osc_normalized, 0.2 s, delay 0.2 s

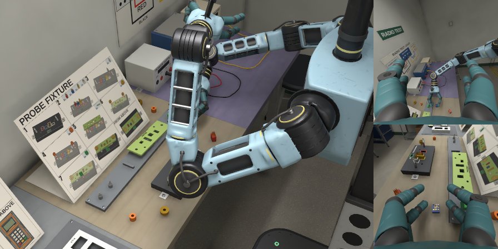R 512 -44 62, -9 84 -54, 99 11 1, 42, tips 19 -29 131, 19 29 131, -19 29 132, -19 -24 130. L 380 63 520, 22 -96 -18, -96 -17 -24, 112, tips 19 66 131, 19 -66 131, -19 -66 131, -19 66 131. Base. Camera -65 999 1080, 36 -65 -67, -87 -49 0

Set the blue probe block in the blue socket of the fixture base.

[0.002, -0.004, -0.063, 0.000, 0.000, 0.000, 0.53, 0.000, 0.035, -0.006, 0.000, -0.050, -0.012, 0.000, -0.054, -0.011, 0.000, 0.053, -0.014, 0.000, 0.000, 0.000, 0.000, 0.000, 0.000, -1.00, 0.000, 0.000, 0.000, 0.000, 0.000, 0.000, 0.000, 0.000, 0.000, 0.000, 0.000, 0.000, 0.000, 0.000, 0.000]
